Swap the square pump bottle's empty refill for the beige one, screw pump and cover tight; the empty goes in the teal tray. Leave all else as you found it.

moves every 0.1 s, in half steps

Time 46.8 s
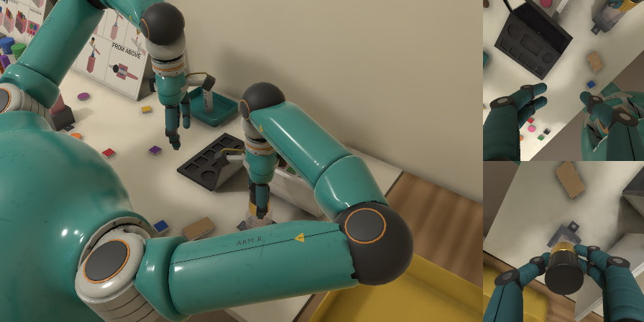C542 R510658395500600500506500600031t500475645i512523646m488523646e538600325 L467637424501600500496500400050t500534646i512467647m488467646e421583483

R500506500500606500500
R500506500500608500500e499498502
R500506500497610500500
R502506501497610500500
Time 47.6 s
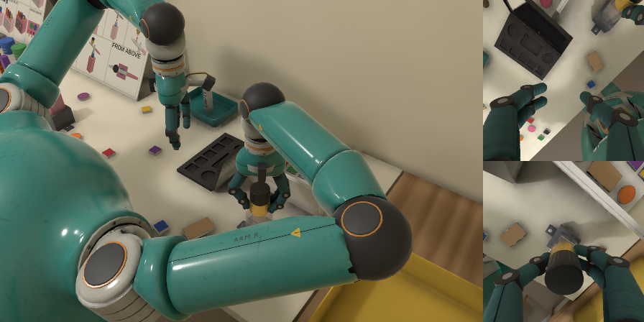C542 R510658395500600501600500492031t500475645i512523646m488523646e537598325 L467637424501600500496500400050t500534646i512467647m488467646e421583483

R500506500497608500500e499498504
R502506501499608502500
R503506500500610500500
R501506498498610499500e498496499
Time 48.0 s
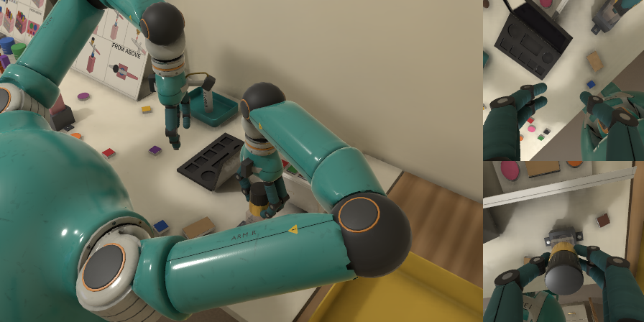C542 R510658395500600500563500423031t500475645i512523646m488523646e536596325 L467637424501600500496500400050t500534646i512467647m488467646e421583483

R500506500498610499500
R503506500498608499500
R501506498500608500500e497496500
R501506498500610500500
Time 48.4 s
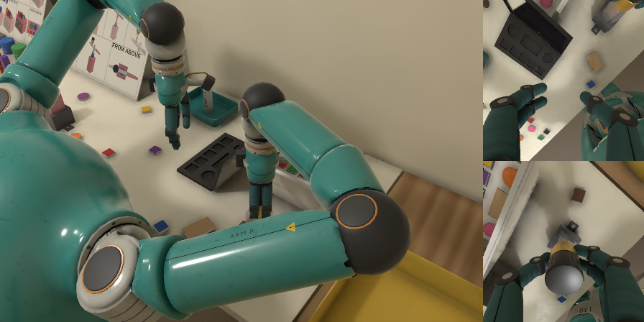C542 R510658396500600501489501401031t500475645i512523646m488523646e535595325 L467637424501600500496500400050t500534646i512467647m488467646e421583483

R501508498499610502500
R501506498497610500500e498494499
R501506498497610500500
R501508498498610499500
